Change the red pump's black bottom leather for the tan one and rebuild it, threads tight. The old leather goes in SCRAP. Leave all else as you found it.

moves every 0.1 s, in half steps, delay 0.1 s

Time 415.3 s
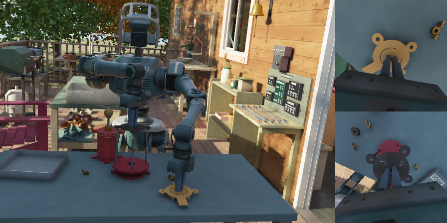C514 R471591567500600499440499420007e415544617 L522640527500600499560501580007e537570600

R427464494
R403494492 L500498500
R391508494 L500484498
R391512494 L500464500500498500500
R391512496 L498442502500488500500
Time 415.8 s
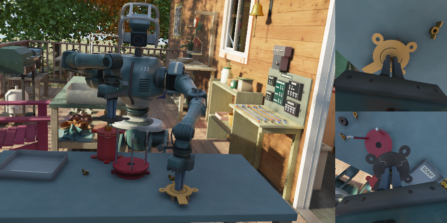C514 R447586566500600499440499420007e397540618 L522638527500600499559501580007e537570600

R391512496 L496432504500478500500
R391510494e430500524 L492442505500470502500
R391510492 L493456507500466502500
R393510491 L493464509500464500500
R391512494 L493464507500462500500
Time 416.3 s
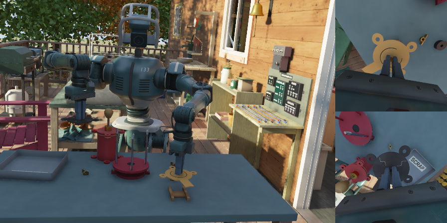C514 R417589564500600500440500420007e375541624 L520623528499600499537501593007e542562601

R391512494 L493464507502462500500
R391514494 L491464507502464500500e500474502
R395522493 L491464507500464500500e504468504
R399536493 L493464507500462500500e507478505
R415560495 L493464507500462500500e504482504
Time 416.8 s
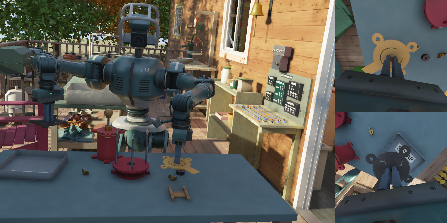C514 R388594562500600500440500420007e361545631 L518613530500600499502501600007e544556601

R433580496 L493466507500464500500
R457594496 L493464507500464500500
R480604498498500500500 L493464507500462500500
R492610499 L493464507502462500500
R498606500 L493464507502464502500
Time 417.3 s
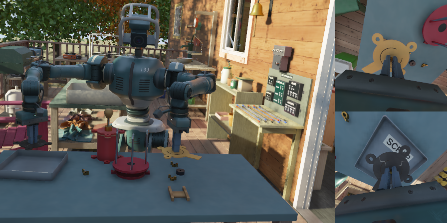C514 R374619561500600500440500420007e356556633 L516603532500600499467501594007e544551602

R502598500 L491464507500464500500
R502584500 L493464507500462500500
R502560500 L491466507500462500500
R500534500 L489470509500464500500
R500514500 L485472511500464500500
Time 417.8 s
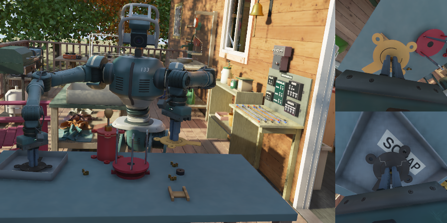C514 R374641560500600500441499420007e358568632 L513593534500600499436500577007e544546603

L483476514500462500500
R500500500 L481480516500462500500
L479484518500464500500
L478488520500464500500
L476492520500462500500
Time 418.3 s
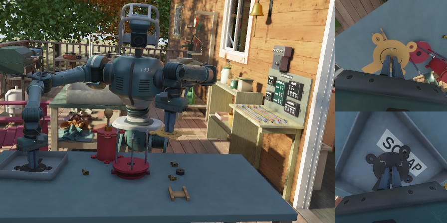C514 R374642561500600500441499420007e358568632 L508587538500600499413500550007e544542604

L472496523500462500500
L470498525502462500500
L470500527502462502500
L468500527500464502500
L468500525500464500500
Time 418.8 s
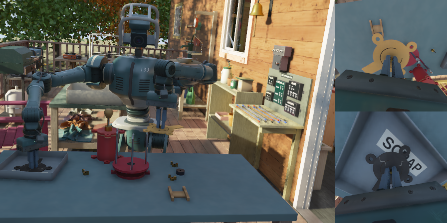C514 R374642561500600500440499420007e358568632 L500587545499600499401499515007e545541604

L468500527500462500500
L468502527500462500500
L468502527500462500500e494486501
L468502527502462500500
L468500527502464500500
